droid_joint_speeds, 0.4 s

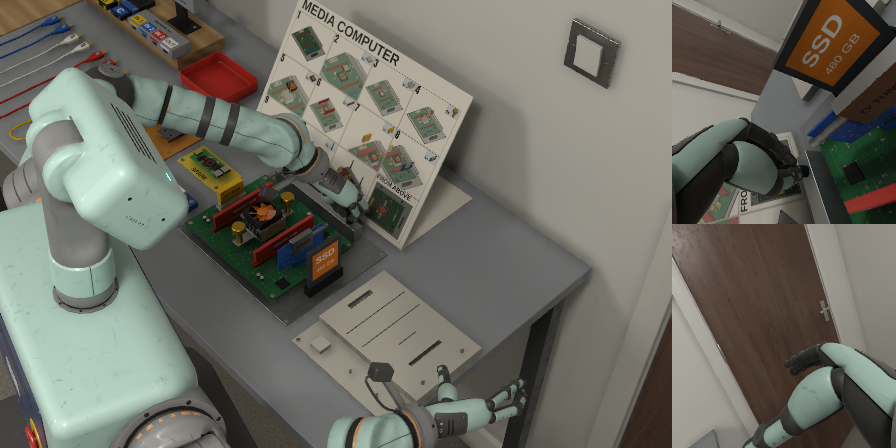R joints 1 14 -12 143 11 -72 111, 439 -176 257, 72 60 -34, 67 -74 11, 81, tips 13 -10 103, 18 89 104, 3 90 105. L joints 43 70 -58 92 82 -33 -23, 533 331 61, 31 21 -93, -56 83 0, 3, tips 16 -34 104, 18 -50 105, 2 -50 105. Torso joints 291. Base. Camera -85 -733 1306, 34 61 -72, 88 -48 1

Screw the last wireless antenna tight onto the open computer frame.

[0.00, 0.00, 0.00, 0.00, 0.00, 0.00, 0.00, 0.00, 0.000, 0.000, 0.000, 0.000, 0.000, 0.000, 0.000, 0.000, 0.000, -0.01, -0.28, 0.38, -0.72, 1.84, -1.12, -2.34, 1.00, -0.003, -0.013, -0.006, 0.000, 0.012, -0.005, 0.000, 0.005, -0.002, 0.000, 0.000, 0.000, 0.000]
